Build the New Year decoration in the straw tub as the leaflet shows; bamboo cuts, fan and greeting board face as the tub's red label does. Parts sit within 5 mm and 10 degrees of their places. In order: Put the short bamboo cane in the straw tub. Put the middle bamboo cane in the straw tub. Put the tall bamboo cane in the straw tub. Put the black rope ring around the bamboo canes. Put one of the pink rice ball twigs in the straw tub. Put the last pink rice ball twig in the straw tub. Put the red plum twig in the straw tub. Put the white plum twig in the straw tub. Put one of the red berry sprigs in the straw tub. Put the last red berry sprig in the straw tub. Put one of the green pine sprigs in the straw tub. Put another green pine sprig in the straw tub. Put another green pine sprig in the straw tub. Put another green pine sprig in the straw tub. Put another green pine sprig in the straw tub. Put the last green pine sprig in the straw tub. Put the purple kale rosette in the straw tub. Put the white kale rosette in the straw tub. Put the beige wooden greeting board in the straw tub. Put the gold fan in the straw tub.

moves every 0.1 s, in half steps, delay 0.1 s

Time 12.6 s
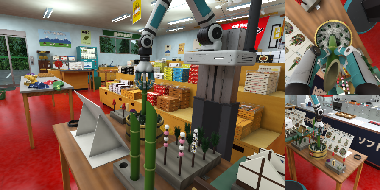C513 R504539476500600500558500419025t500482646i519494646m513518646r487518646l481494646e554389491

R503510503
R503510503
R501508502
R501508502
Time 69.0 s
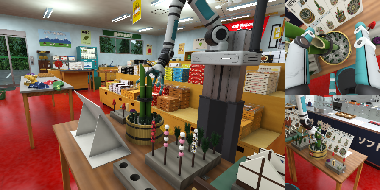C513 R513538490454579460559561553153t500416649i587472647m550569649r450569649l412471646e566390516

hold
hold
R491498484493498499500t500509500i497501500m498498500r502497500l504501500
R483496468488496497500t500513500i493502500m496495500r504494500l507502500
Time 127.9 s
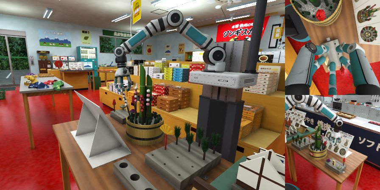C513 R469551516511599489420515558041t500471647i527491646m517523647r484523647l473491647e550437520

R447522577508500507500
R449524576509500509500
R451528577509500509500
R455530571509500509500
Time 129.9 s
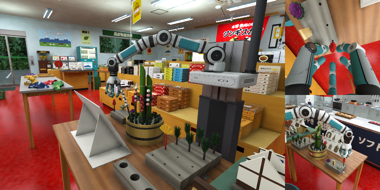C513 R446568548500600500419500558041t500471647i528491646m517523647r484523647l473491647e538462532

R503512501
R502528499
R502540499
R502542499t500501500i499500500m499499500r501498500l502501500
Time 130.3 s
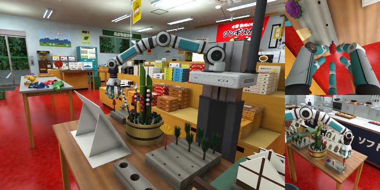C513 R446572548500600500419500558041t500471647i528491646m517523647r484523647l473491647e537465532

R503534501t500505500i496501500m497496500r503495500l505502500
R503524501t500508500i492503500m495493500r505493500l508503500
R504512500t500511500i490503500m493491500r507491500l510503500
Rt500506500i490504500m497495500r504495500l506502500
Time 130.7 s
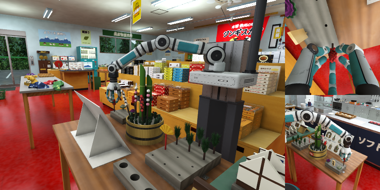C513 R446580548500600500419500558031t500477647i523492647m514519647r487518647l478493647e536470532

R502496499t500505500i495502500m496495500r504495500l506502500
Rt500501500i499500499m499498499r501498499l502500499
Rt500505497i494502496m495493496r505492495l508502496
Rt500509495i488504492m492489492r508488491l512504492
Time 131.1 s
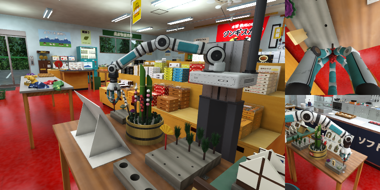C513 R446580548500600500419500558020t500482647i518494647m511515647r490514648l483494647e536470532

Ri487504493r509489492l512505493
Rt500510495i487505493m491489492r509489492l513505492
Rt500511494i486505492m491488492r509488491l514505492
R502494499r509487491
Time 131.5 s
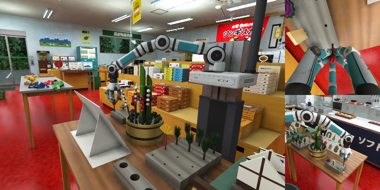C513 R446580548500600500419500558017t500483646i516494646m510513646r491513646l485495646e536470532

R502478499
R502456499
R504442500
R504436498
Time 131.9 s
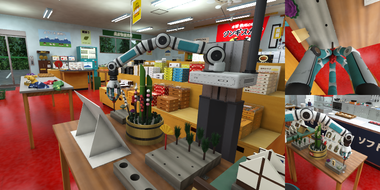C513 R446574548500600500419500558017t500483646i516495646m510513646r491513646l485495646e536467532

R510432493
R519430485
R539432465504498498500
R559440447505496498500
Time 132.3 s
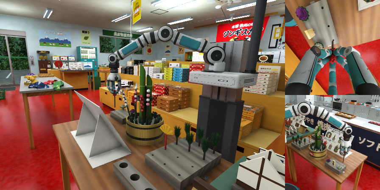C513 R449559546500600501419500558017t500483646i516495646m510513646r491513646l485495646e540456531

R571446438505496498500t500511493i485505491m490487490r510487490l515505491
R575452438504496498500t500513493i483506490m489485489r512485489l517506490
R579458436504494500500t500515491i480506488m487483487r513483487l519506487
R581462437504496500500t500516490i478507486m486481485r514481485l522507485
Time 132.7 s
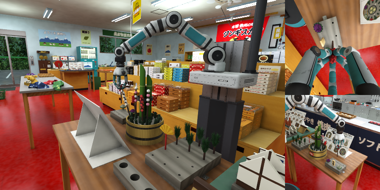C513 R464548532500600505417498555016t500483646i516495645m510513646r491513646l485495646e550437524

R581464437504496500500
R581464435504494500500l521507486
R581466435504494500500
R581468437504496500500t500516490r514480484l522507485
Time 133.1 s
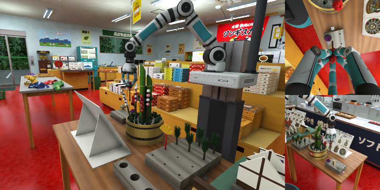C513 R482541518499600509415494552016t500484645i516495645m510513646r491513646l485495645e565422516

R581470437503496503500
R583470436503494503500t500517490i478507485m486480484r515480484
R581470437503494503500
R581470437503494503500
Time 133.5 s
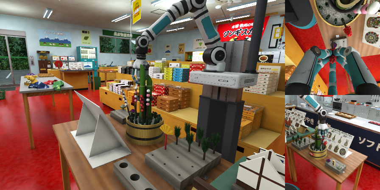C513 R500534504496599512413490548016t500484645i516495645m510513646r491513646l485495645e581412511

R581472435503494503500
R579474432502494504500
R575478429502494504500
R571480424502494504500
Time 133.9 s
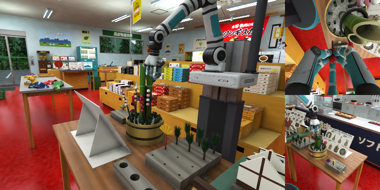C513 R517529489491599514411486543016t500484645i516495645m510513646r491513646l485495645e597406509

R562486418502494504500
R552496411501494502500
R533512406501494502500
R514526404503494501500
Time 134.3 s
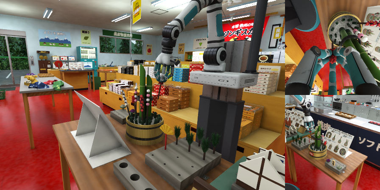C513 R530527470487598516410482539016t500484645i516495645m510513646r491513646l485495645e605404507

R499538404503494501500
R488548411502494504500i479507486r514480485l522506486
R484556435502494504500
R482560460
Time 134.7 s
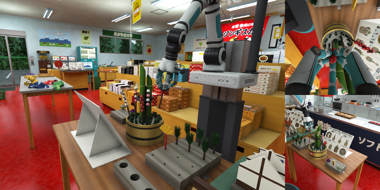C513 R529536450484597518408479534016t500484645i516495645m510513646r491513646l485495645e596409495

R487552486
R492540501
R496520506t500516490m486481485r514481485l521506486
R498506505
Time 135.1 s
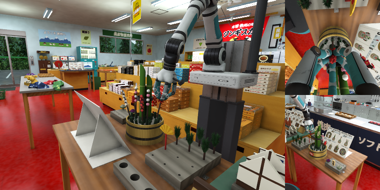C513 R527547447484597518408479533016t500484645i516495645m510513646r491513646l485495646e589414486

hold
hold
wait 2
R500498504
R499498507
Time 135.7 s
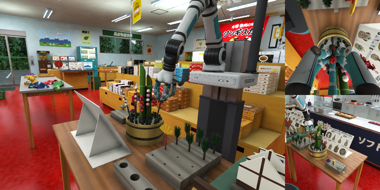C513 R527547447484597518408479533016t500484645i516495645m510513646r491513646l485495646e588414486

hold
hold
hold
R499500503
R501504506
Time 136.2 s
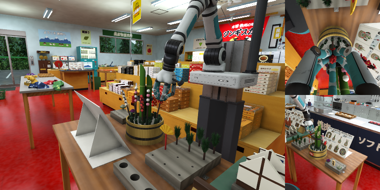C513 R526547447484597518408479533016t500484645i516495645m510513646r491513646l485495646e588414486

R500508509
R499508507
R500508504
R500508504
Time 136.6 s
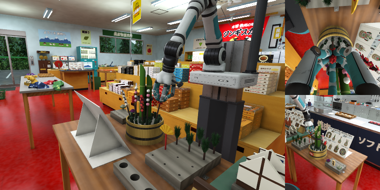C513 R526549448484597518408479533016t500484645i516495645m510513646r491513646l485495646e588415486

R498510505
R498510505
R499508503
R500508504
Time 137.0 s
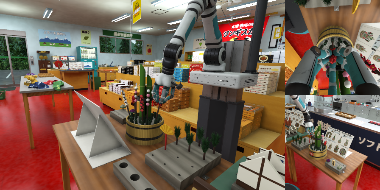C513 R526552449484597518408479533016t500484645i516495645m510513646r491513646l485495646e586416485

R500508504
R500508504
R499508503
R497510503t501517490i480507487
